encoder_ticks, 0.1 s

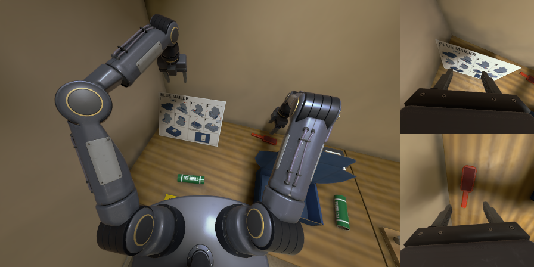R joints 8 49 -32 64 12 59 68, 569 -438 142, 8 6 -100, -98 20 -6, 75. L joints -6 42 36 51 -51 86 30, 628 110 423, 34 0 -94, 0 -100 0, 68. Torso joints 528. Base. Head 0 53. Camera 48 -1 774, 60 0 -80, 0 -100 0
2139,2607,1688,2779,2189,2722,2821,75,1979,2530,2456,2625,1472,3023,2385,68,528,0,0,2048,2047,2652

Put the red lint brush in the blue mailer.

2156,2680,1647,2720,2204,2737,2951,75,1980,2529,2456,2625,1472,3024,2385,68,528,0,0,2048,2048,2652
